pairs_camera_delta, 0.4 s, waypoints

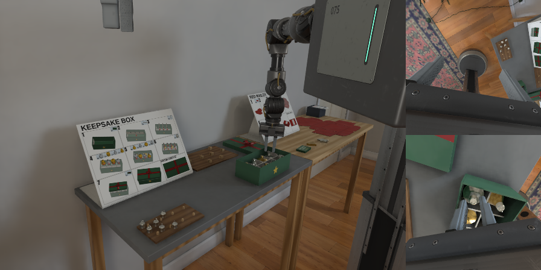R 314 66 1321, -3 95 31, 96 11 -24, 24. L -126 -172 427, -3 95 31, -8 -31 95, 110. Base. Camera 546, 3 -95 -31

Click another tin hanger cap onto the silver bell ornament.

R: position x=-31 y=-48 z=-52 rotation rx=+0.1 ry=+0.6 rz=+0.2 | L: position x=+0 y=+0 z=-1 | base forward=+0 left=+0 turn_left=+0.0
